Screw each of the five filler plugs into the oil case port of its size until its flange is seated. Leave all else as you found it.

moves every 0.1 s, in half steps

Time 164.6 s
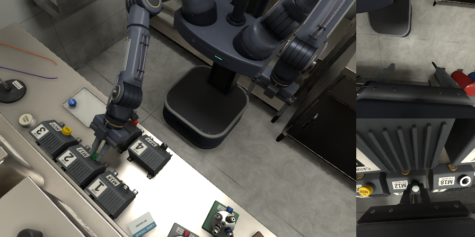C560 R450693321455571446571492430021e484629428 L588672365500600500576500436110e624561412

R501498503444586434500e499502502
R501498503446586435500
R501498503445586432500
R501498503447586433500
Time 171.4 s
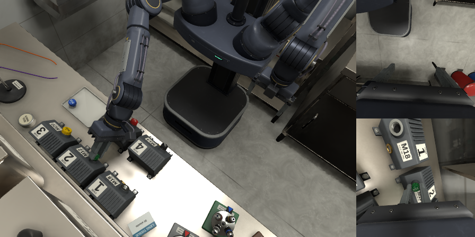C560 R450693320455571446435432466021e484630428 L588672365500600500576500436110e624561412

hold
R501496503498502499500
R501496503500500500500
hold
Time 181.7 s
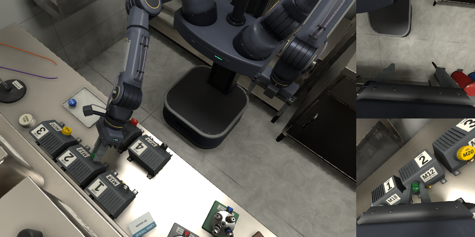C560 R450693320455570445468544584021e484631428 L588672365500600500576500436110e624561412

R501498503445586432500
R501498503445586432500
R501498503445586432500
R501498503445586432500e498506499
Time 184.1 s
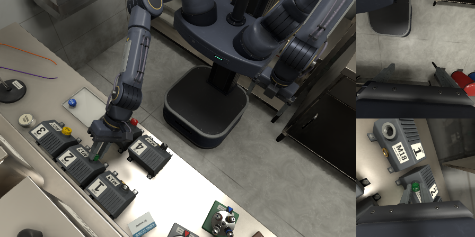C560 R449693320455571446432433469021e486630427 L588672365500600500576500436110e624561412

hold
hold
R498498503502494504500
R499498502521466527500e495510504
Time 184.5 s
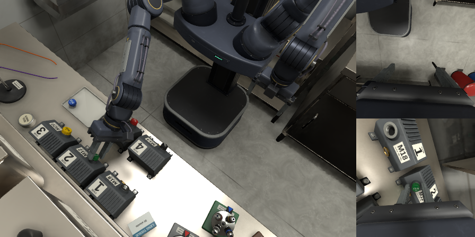C560 R449693320455571446436432464031e485630427 L588672365500600500576500436110e625561412

R501498503541434552500
R501498503553418564500
R501496503556414566500
R501498503554414565500
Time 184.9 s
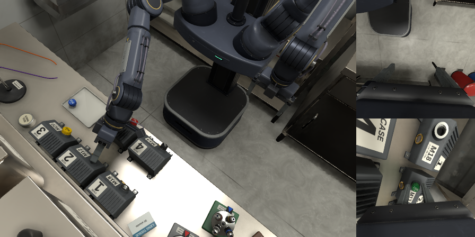C560 R450693320455571446505441419031e485630427 L588672365500600500576500436110e624561411

R501498503553414564500
R499498502553414567500
R499496502555412568500
R501498503555414568500e497508501
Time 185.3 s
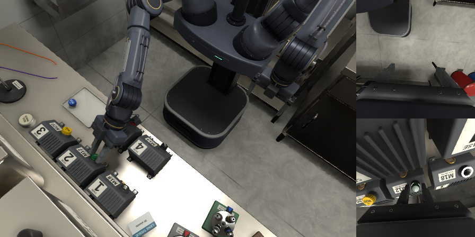C560 R449693320455571445573494432031e485630427 L588672365500600500576500436110e624561411

R501498503555414568500
R501500503554414565500
R501498503554414565500
R500498504555414568500
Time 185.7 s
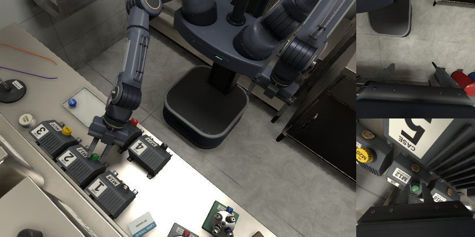C560 R449693320455571446586551495031e484631427 L588672365500600500576500436110e624561411

R501498503555414568500
R501496503553414567500
R501498503553416564500
R499498502555414568500e498510503
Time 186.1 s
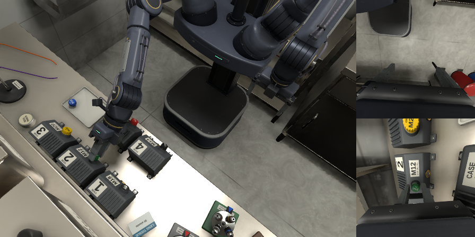C560 R449693320455571446535570562031e485630427 L588672365500600500576500436110e624561411

R501498503553414567500
R498498503553414567500
R499498502553416567500
R501498503555414568500
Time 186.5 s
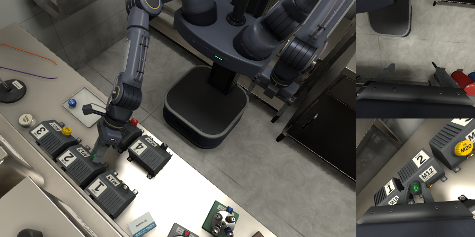C560 R449693320455570445457536583031e484631428 L588672365500600500576500436110e624561412

R501498503551418563469
R501498503531450537500
R501498503512482514500
hold
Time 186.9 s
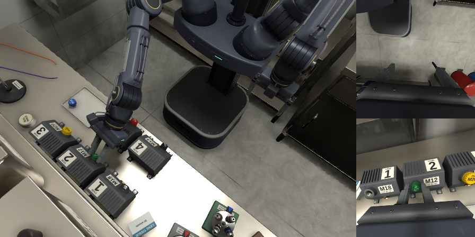C560 R450693320455571446428507569031e484631427 L588672365500600500576500436110e624561412

hold
hold
hold
hold
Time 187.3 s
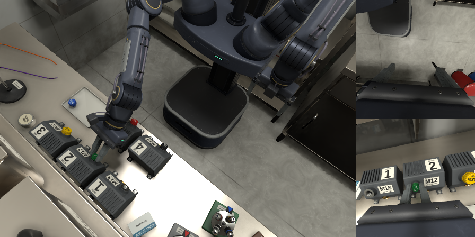C560 R450693320455571446428507569020e484631427 L588672365500600500576500436110e624561411

R499498502496506495500
R499498502477536472500
R499498502456568448500e500506500
R499498502447582436500
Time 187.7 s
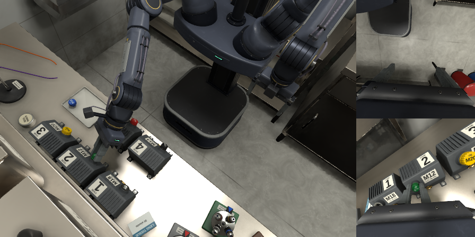C560 R450693320455571446460538583020e484631427 L588672365500600500576500436110e624561411

R499498502446584435500
R501498503446586435500
R501498503446584435500
R501498503443588431500e497506501
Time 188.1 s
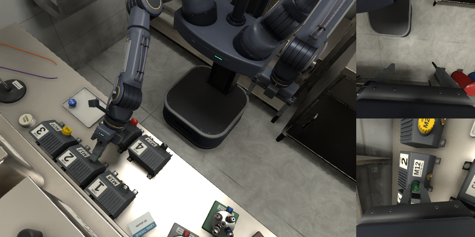C560 R449693320455570445536571561020e485630427 L588672365500600500576500436110e624561411

R501498503443588431500
R501498503445586432500
R501498503447584433500
R501500503447586433500
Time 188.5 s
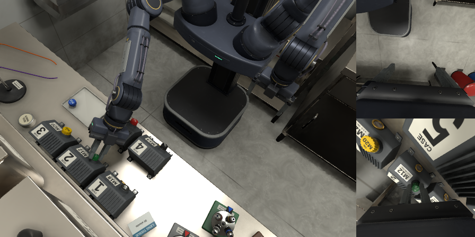C560 R449693320455571446586550492020e485631427 L588672365500600500576500436110e624561412

R501500503445586432500
R501500503444584434500e493506503
R501500503446584435500
R501500503445584432500
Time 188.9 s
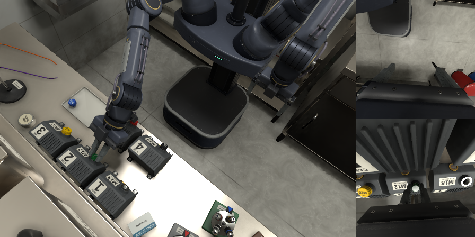C560 R449693320454570446571492430020e485631427 L588672365500600500576500436110e624561412

R501500503445586432500
R501500503445586432500
R501500503446584435500
R501500503445584432500
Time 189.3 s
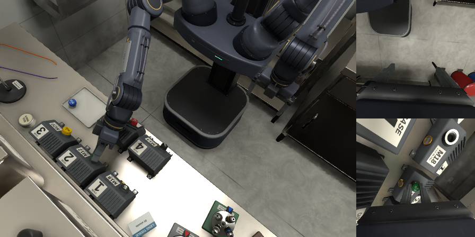C560 R449693320454570446503440420020e485631427 L588672365500600500576500436110e624561412

R501498503445586432500e497506501
R501498503443588431500
R499498502446582438500
R500498504468552460500
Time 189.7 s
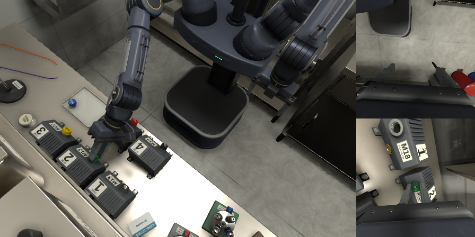C560 R449693320455571446436432465021e485631427 L588672365500600500576500436110e624561411

R501498503489520484500
hold
hold
R501498503498502499512
hold
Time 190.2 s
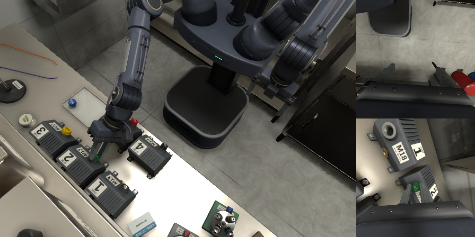C560 R449693320455571446433433469021e485631427 L588672365500600500576500436110e624561411

hold
hold
hold
hold
R504488509501496503500
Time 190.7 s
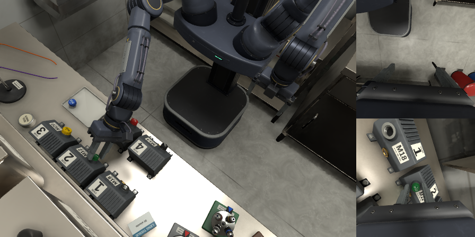C560 R449693320455571446432433469033e485631427 L588672365500600500576500436110e624561411

R510472522505490508500
R509456543512480514507
R507448567525468520500
R489448589538454527500
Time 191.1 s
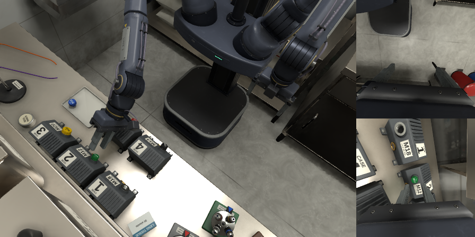C560 R451686328455572446445431454033e480617434 L588672365500600500576500436110e624561411

R471458604547440530500e441438579
R454474610554430530500e437460583
R444488606557424529500e440482578
R438502600555420528500
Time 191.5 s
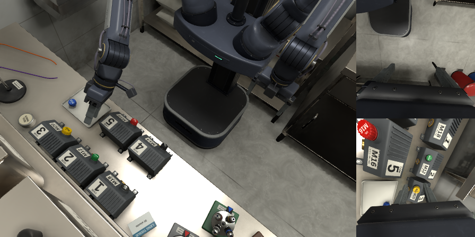C560 R443680350462581455492449415040e468607451 L588672365500600500576500436110e624561411

R432514599553418524500
R428522597551418521500
R425532591545422518500
R430542579536430514500e460542544
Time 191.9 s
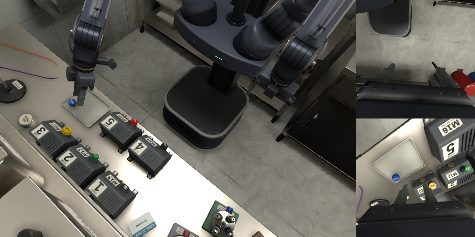C560 R428684370472590467551485415040e458609464 L588672365500600500576500436110e624561411

R446548559527446509500e469546528
R459548541519460507500
R476544521511476504500
R485534510505486503500
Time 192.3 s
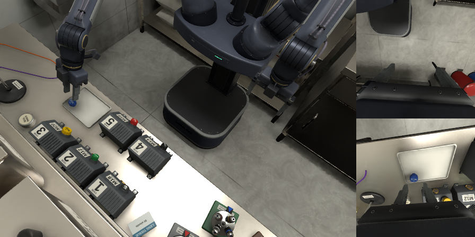C560 R418695379477593472575499434040e453618468 L588672365500600500576500436110e624561411

R495516504
hold
R502498501
hold
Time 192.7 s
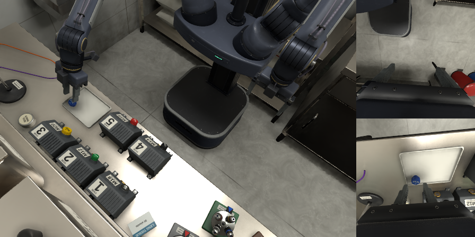C560 R418697380477593472577500436040e453619468 L588672365500600500576500436110e624561411

R500504500
R499516497
R499528497
R498532496
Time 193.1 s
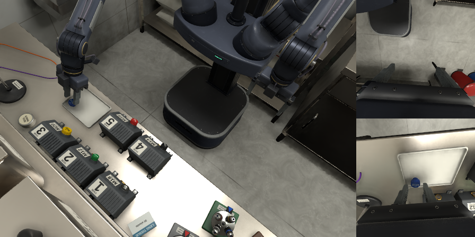C560 R417701379477593472577500436040e453621466 L588672365500600500576500436110e624561411

R498526496
R499518497
R500510500
hold
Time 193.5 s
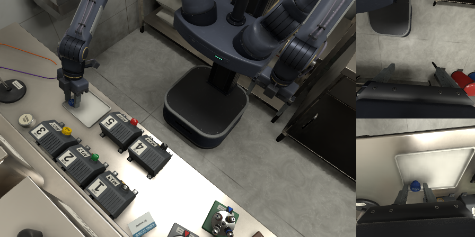C560 R417705378477593472577500436040e453624465 L588672365500600500576500436110e624561411

hold
R502498501500500500460
hold
hold
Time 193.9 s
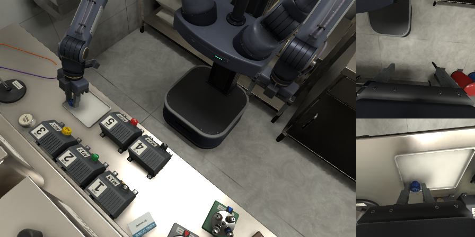C560 R417705378477593472577500436027e453624465 L588672365500600500576500436110e624561411

hold
hold
hold
R507474497502498501500
R515446490502494501500
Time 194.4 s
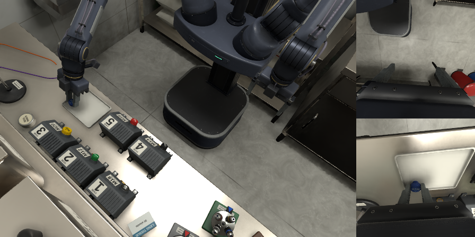C560 R417704378477593473577500436027e453623465 L588672365500600500576500436110e624561411

R541424473502484501500e511470493
R565424457503472499500e516476481
R587432440505462499500e524482463
R603444429505454499500e530492450
